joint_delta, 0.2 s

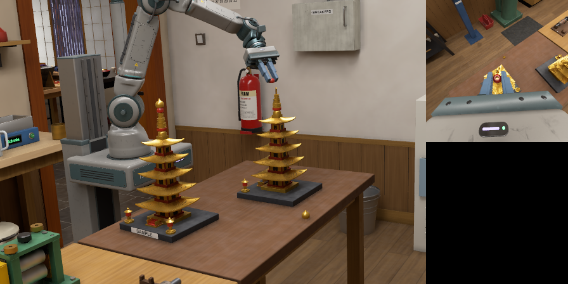R joints -34 14 17 103 -54 68 -73, 492 257 398, 60 -38 -71, -54 -84 0, 18. Torso joints 528. Base. Camera 1440 -1442 631, -56 80 -22, 82 57 -6

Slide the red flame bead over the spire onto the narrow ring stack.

R511504494496497489489482 B500500500
